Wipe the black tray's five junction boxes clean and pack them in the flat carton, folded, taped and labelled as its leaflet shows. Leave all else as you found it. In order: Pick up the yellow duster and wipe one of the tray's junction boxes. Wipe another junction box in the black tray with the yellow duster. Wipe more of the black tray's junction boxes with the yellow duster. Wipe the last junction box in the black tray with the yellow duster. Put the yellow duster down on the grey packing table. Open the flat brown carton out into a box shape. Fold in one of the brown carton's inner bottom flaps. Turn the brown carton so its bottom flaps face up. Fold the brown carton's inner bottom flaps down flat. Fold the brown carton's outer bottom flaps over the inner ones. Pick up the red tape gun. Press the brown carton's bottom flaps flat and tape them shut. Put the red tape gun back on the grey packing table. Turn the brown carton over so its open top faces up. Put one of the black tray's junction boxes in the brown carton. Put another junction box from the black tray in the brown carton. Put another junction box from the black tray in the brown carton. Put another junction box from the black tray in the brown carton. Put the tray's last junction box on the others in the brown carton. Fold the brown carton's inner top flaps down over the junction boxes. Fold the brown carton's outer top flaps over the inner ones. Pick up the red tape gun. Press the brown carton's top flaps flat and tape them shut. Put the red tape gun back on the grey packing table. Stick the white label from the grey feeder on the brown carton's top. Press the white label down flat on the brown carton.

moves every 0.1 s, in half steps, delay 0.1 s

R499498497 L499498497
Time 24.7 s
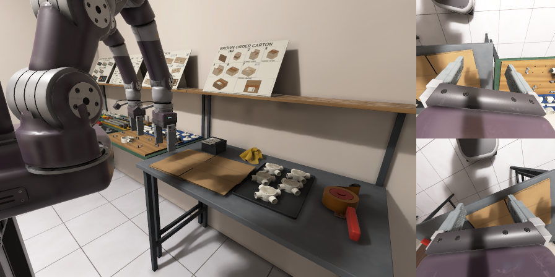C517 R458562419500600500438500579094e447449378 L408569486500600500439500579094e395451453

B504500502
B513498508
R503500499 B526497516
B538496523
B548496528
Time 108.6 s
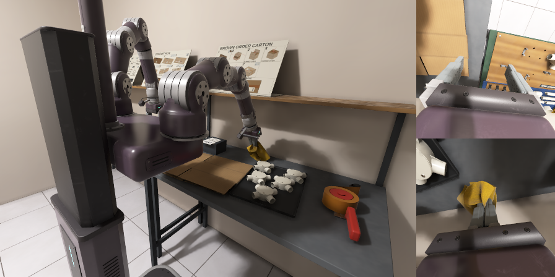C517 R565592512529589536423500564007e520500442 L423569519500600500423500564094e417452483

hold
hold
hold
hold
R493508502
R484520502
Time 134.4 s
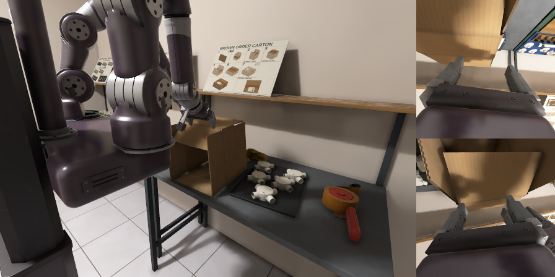C517 R495543443524561575405499530089e474443378 L479539481541571557426491566094e423440430

R608462543507486460500 L436510604525514514500
R612466532505486459500 L441522587525526518500
R615468523504488456500 L451536565525536525500
R618472515502488456500 L474548535525548529500
R619480507501486453500 L494554510525556529500
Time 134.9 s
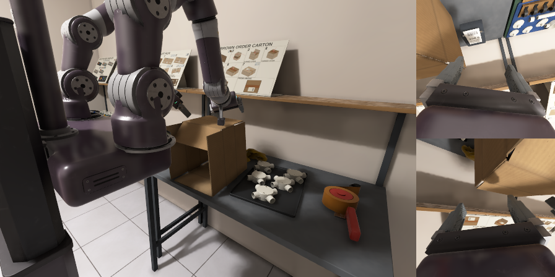C517 R524533455532547582407533517094e486446380 L465544507544565562445465575094e418446445

R616492500498482450500 L511556489526560527500
R610504493497480447500 L520558476527560525500
R595522492495474447500 L528556472527562519500
R573544494495466447500 L531554475530564511500
R539568498498460450500 L532552478531562503500
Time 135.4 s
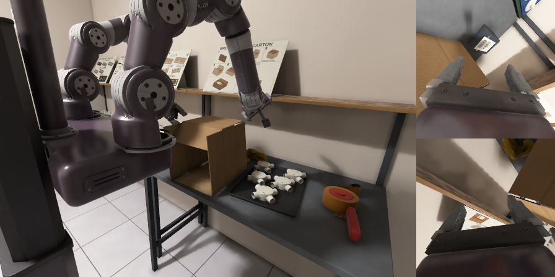C517 R554533456534534588430572499094e504456381 L468560505559563550501438578094e420458457

R506588500500456455500 L535546481534562496500
R475600499504452461500 L532540484535560486500
R453604495509448465500 L525536484536558478500
R443602482516446470500 L514532480537554469500
R441596464522446472500 L502528473538550463500
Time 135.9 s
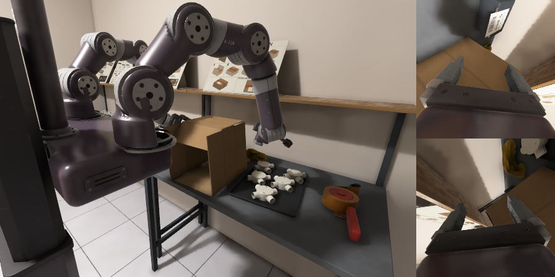C517 R555556456506524597470593479094e522482383 L477572501584546527532416544094e420478470

R445584442529448475500 L484524458535548458500
R449572427531452480500 L470522445534546455500
R455556427527460487500 L461518444528538459500
R465542441521472491500 L463514451519528467500
R479522466510484495500 L475506469510516480500
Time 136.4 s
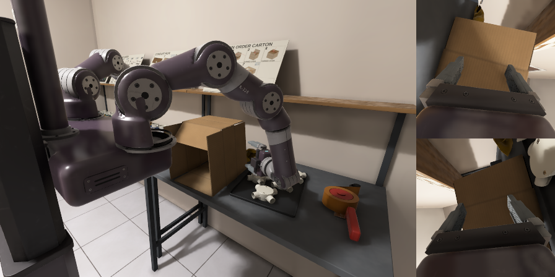C517 R542577441465504594497600495094e532515375 L473579490600509497509400504094e410506480

R492506488
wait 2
R498498499
hold
R496498499
hold
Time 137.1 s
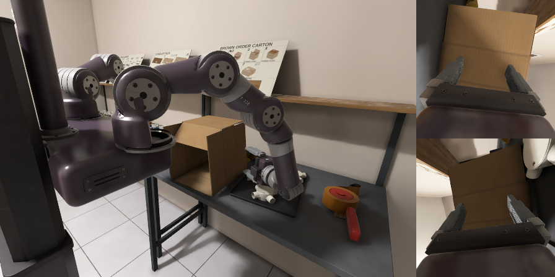C517 R540580437459501591500600499094e532520373 L470580486600501490501400500094e408512480

hold
hold
R486498509 L507498492
R471498519 L517500485
R460498527 L524500481
R455496532 L530498477
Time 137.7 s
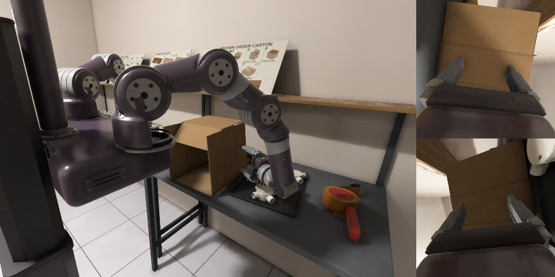C517 R536580440459501591500600499094e531519375 L473580484600501490501400500094e410512480

R459498529 L528498478500498500500
R466498521 L522498481
R475498514 L517498483
R484498509502498501500 L513500488
L507500494
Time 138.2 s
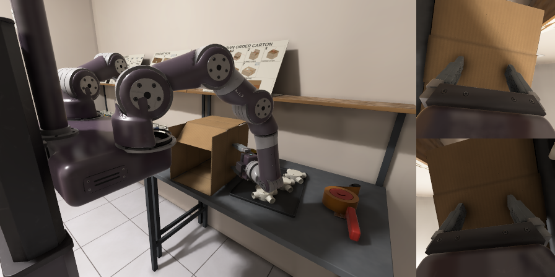C517 R528580446459501591500600499093e528517381 L479580480600500491500400500094e417511477

hold
hold
R490478503497500501500 L505480493497502501500
R490458503494500504500 L505460493493502506500
R489452502487498512500 L503452493487502512500
R487454499478498517500 L502454490478502517500
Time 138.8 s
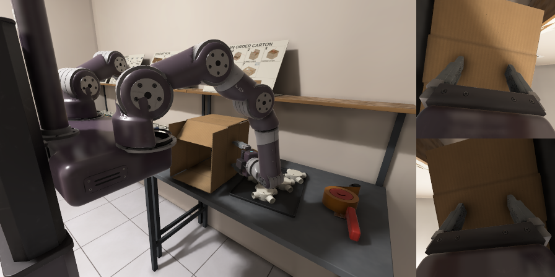C517 R528576446460502591498600497093e528512381 L479576480600502491502400502094e417507477

R487458499475500520500 L504456491473502520500
R489460500475500520500 L505460491473502520500
R489464500475498520500 L505464493473502520500
R489466500475498520500 L504466491473502520500
R489470500475500520500 L504468491473502520500
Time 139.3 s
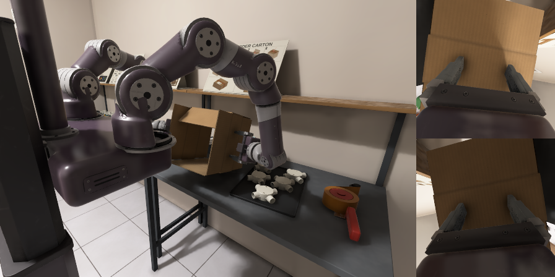C517 R527566445459515590481595475093e526494381 L479565479598517489519405525094e416488475

R489472500475500520500 L503472493473502520500
R489476500474498522500 L503476493473502520500
R489480500474498522500 L503480493473502520500
R489484500475500520500 L505484493474502518500
R489486500475500520500 L505486491474502518500
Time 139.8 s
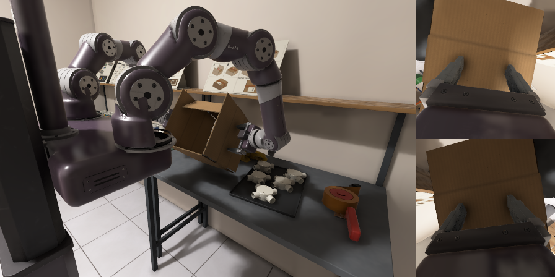C517 R526560444455529584464581453094e524482380 L478558479593531482536419547094e416474471

R489490500474500522500 L504490491473502520500
R489492500474500522500 L504494491473502520500
R489498500474502522500 L503500493474502518500
R489502500475502520500 L503502493474502518500
R489504500475500520500 L503506493473502520500
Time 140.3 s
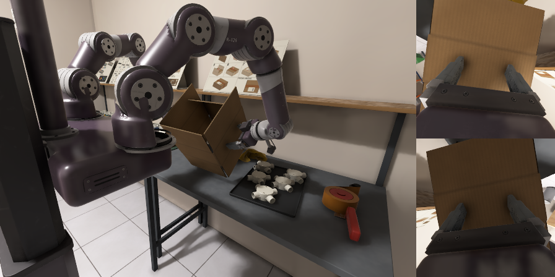C517 R525558443449540576451559436094e523476381 L478557478586542472549441564094e416469470

R489508500474500522500 L503510493473502520500
R489512500474502522500 L504514491473500520500
R490516498475502520500 L504516491474500518500
R490520498475502520500 L503520493474500518500
R487522499474502522500 L503524493473502520500
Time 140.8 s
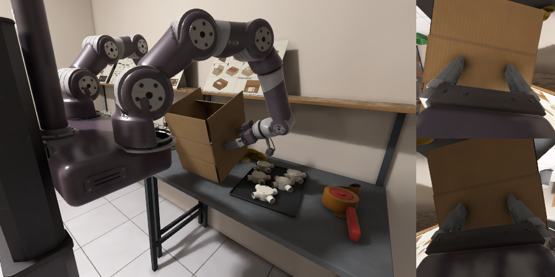C517 R524561442442547566442532425094e524477384 L478560477578549460559468574094e418470472

R489526500474502522500 L503528493473500520500
R489528500475502520500 L504532491474500518500
R491532501481502516500 L505532493480500514500
R491532501487502512500 L503532493486500509500
R490524503493502506500 L503526493
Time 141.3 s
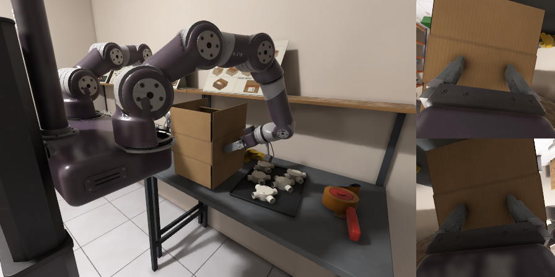C517 R524568441433550555438504422094e526484387 L478568477568551447563496578094e421479476

R492516503 L503518493
R490512503 L503512493
R493510502 L502510494
R501506496 L496506500
R510502491 L489502506
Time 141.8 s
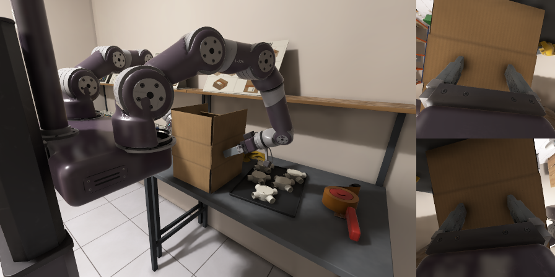C517 R523573441432550554438500422094e527489388 L477572477567550446563500578094e422483477

R510498491 L488498508
L492498503500500500500
L498498499
hold
R501496496500500500460 L497494501
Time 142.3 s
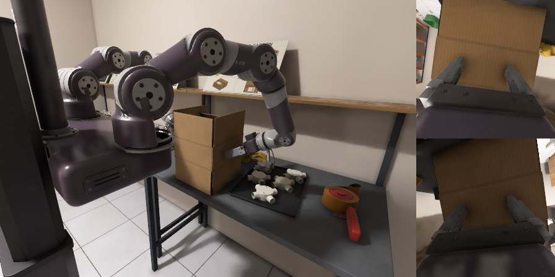C517 R525573440433550554437500422094e528489387 L476573478567550446563500578094e421484478

R511484489500500500460 L482476512
R520468482497500501460 L471450525505502498500
R527456485493504502460 L473418530519510495500
R531448493488508504460 L483394528533520493500
R533440502483512506486 L493382519544526491500
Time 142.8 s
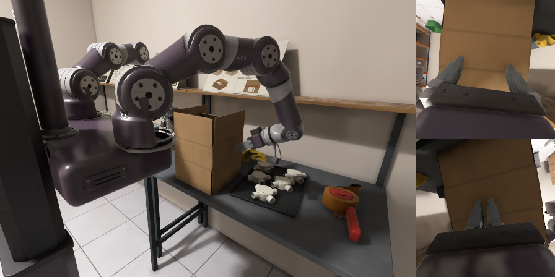C517 R530566437433551554435496424001e529486384 L471560484566554448566491575094e417476477

R534436511480514507500 L500380506549530489500
R529436520478518507500 L502382490552534488500
R523436524476520506500 L506388474554540488500
R519436524477520508500 L509406454551546490500
R518436526477522508500 L513426439547552490500
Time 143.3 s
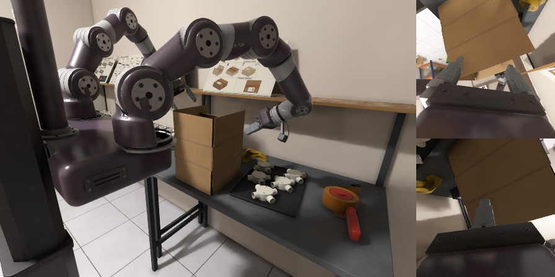C517 R538550441438558553425478438000e526475384 L472530482558570458581456539094e413450459

R515436527478524507500 L516448429542558491500
R513434527480524507500 L517464423538562489500
R510434525480522507500 L516478418534564490500
R507434526480522507500 L514486418530564490500
R496444533479520505500 L510492423528564489500
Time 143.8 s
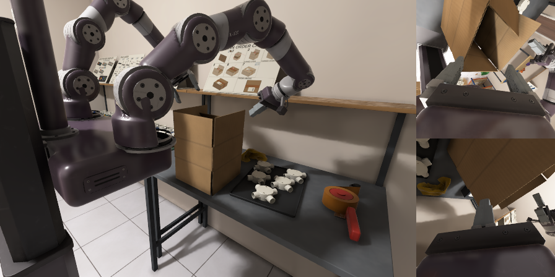C517 R542532449446565553416462461000e521466385 L477520462543580458579445474094e414439441

R484454537477518500500 L506496427528564487500
R473464541475514497500 L503500437529564485500
R465472547475510493500 L501502447528564483500
R458482553475508488500 L501504460529564481500
R453486555474506484500 L501506470529562479500
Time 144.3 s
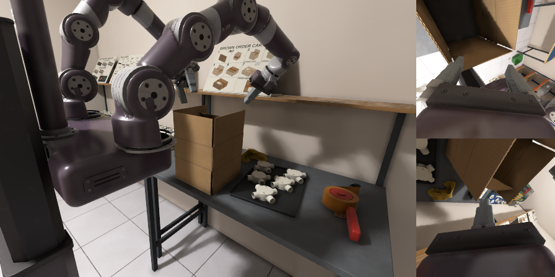C517 R537522460454577544411458482000e514460390 L479520446529587460540451422094e415436431

R451492556477506482500 L501510481528560478500
R449494555479506483500 L502510490528560477500
R453496550481510488500 L502510494528560477500
R460496543483516494500 L502510494529560479500
R468498533484520498500 L503508493529560479500
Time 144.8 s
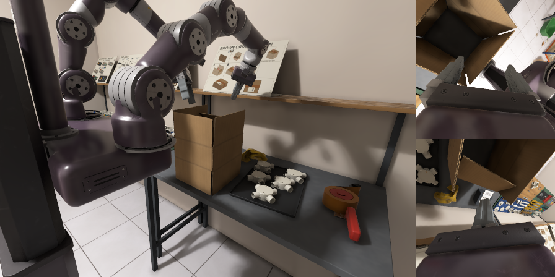C517 R524521474468590529405467498000e503460402 L480523442527591469481473406094e414435427

R475498527485522501500 L503508493529558479500
R480500518488522504500 L503506493525550484500
R485500511489518506500 L502504494520538488500
R492500503494512504500 L501502496509522493500
hold
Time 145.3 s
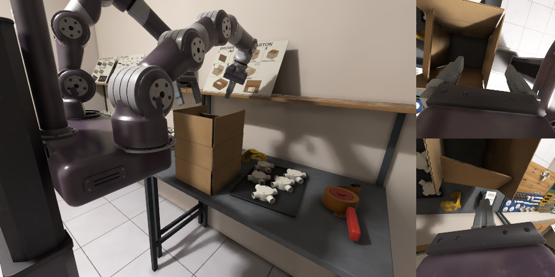C517 R519521480471593523408466519000e500465408 L481525441529593477438500421094e413435424

hold
hold
hold
R496540499500494500500e503530508 L503512499502496501500e502516501
R496580500500492500500 L506524500502494501500
R493588495500494500500 L504528500500496500500
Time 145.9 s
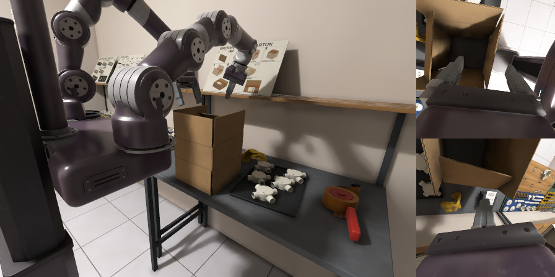C517 R519524480471593523408466519000e500467409 L481526441529593477438500421094e413436424

R490572488 L503524499
R478564468 L497526497
R468554455 L497524497
R474536462 L496526499
R488522476 L498526499
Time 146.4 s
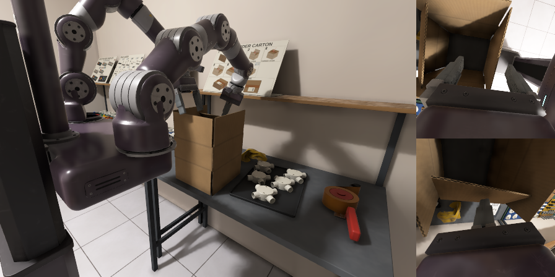C517 R515545475470593523407466516000e499466407 L482533441530593478440500420094e416438426

R494522483 L502518505
R496524483 L506508511
R494526483 L514506520
R494528483 L522508528
R497532486 L525510531
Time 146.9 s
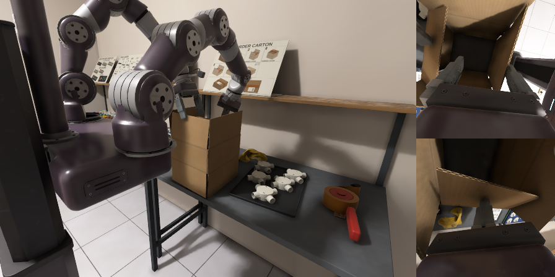C517 R513551470470593523407466516000e498465406 L484538443530593477440500420094e420441429

R498534489 L526510533
R497538492 L525514535
R495540496 L528518534
R496538499 L528522532
R497532501 L526528532
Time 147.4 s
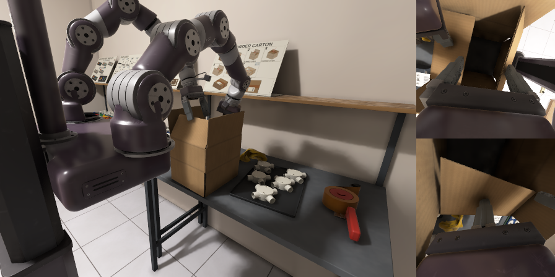C517 R512557468470593523407466516000e499467406 L490541452529593477439499421094e427446435

L525532531
L520534525
L516536519
L513538516
L509540514
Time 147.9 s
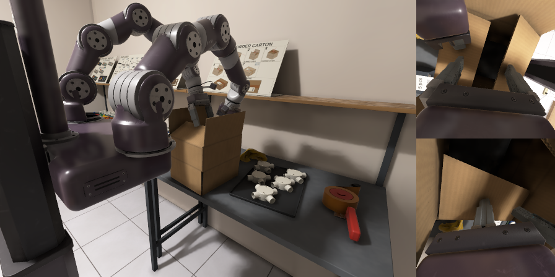C517 R513560469471593522407467516000e499468407 L495550459529593477440499420094e434453441

L505540510
L502534505
R497496497 L500524500
R504458495 L498514499
R511416494
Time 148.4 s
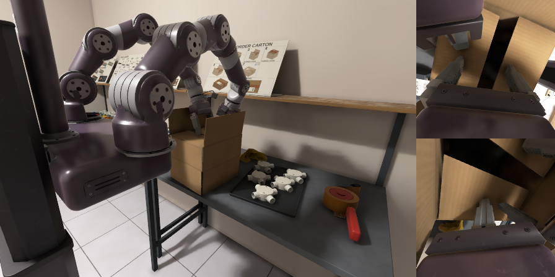C517 R512560469471593522407467516000e499468407 L497560461530593477440500420094e438459445

R516392493
R517388494
R519390495
R517396494500498500500
R517420483504486500500
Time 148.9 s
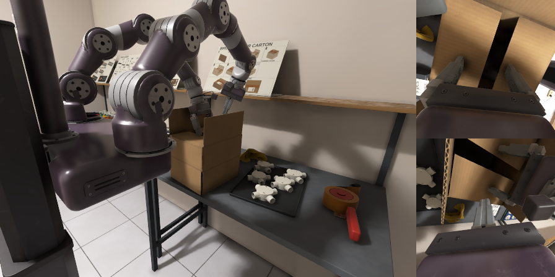C517 R517535467470593523407466516000e497458400 L497560462530593478440501420094e438459445

R516448474510478497500
R512472481510484497500
hold
R498498499500498500500
R498498499
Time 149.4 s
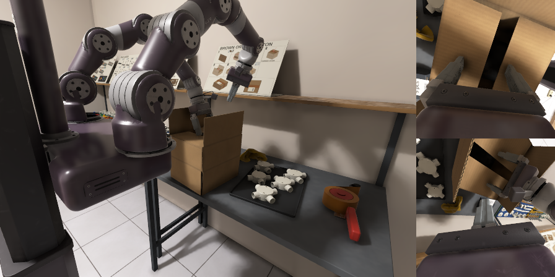C517 R520522463469592525406467504000e498453395 L497560462530593478440501420094e438459445

hold
hold
hold
R504500484507486498500
R511502470515472495500
R514502465517468494500
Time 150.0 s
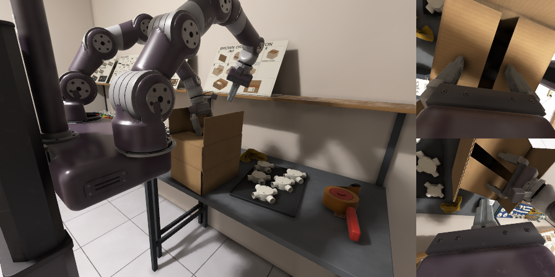C517 R521523462469592525405468499000e498453395 L497560462530593478440501420094e438459445

R514504465516468493500 L500504496
R514502465516466493500
R514502465517466496500
R514502465517466496500
R514502465517466494500
